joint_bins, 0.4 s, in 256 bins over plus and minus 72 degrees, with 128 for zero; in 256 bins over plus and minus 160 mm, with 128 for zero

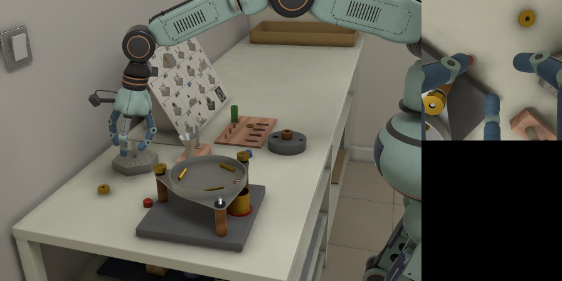R joints -24 61 47 -1 56 100, 670 311 153, 19 11 -98, 26 -96 -6, 51, tips 0 -33 147, 29 16 146, -29 17 147. Torso joints 318. Base. Camera 87 1248 647, 33 -85 -41, -94 -34 -5

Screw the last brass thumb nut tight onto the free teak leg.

131 135 123 131 114 99 91 128 128 128 128 128 128 128 128 128 128 128 128 128
